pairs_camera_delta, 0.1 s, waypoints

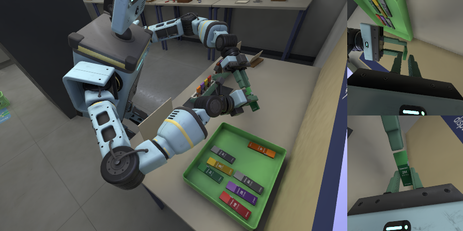R 295 -56 602, 88 -13 45, 38 -38 -84, 28. L 283 -123 627, 26 93 -26, 90 -14 42, 18. Base. Camera 582, -13 -68 -72

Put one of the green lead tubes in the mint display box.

R: position x=+1 y=+0 z=-2 rotation rx=+0.2 ry=+0.5 rz=-0.1 grip=-6 | L: position x=+7 y=+20 z=-9 rotation rx=-1.0 ry=-0.8 rz=-0.5 | base forward=+0 left=+0 turn_left=-0.1
